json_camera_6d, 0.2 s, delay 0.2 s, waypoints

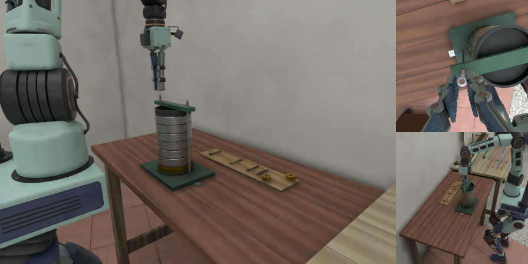R -136 -165 858, 2 96 27, 61 21 -77, 15. Base. Camera 373, -2 -96 -27
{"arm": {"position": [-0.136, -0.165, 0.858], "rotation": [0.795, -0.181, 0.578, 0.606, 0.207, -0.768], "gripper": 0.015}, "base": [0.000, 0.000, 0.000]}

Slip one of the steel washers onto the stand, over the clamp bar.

{"arm": {"position": [-0.136, -0.150, 0.863], "rotation": [0.793, -0.181, 0.582, 0.609, 0.208, -0.766], "gripper": 0.000}, "base": [0.000, 0.000, 0.000]}
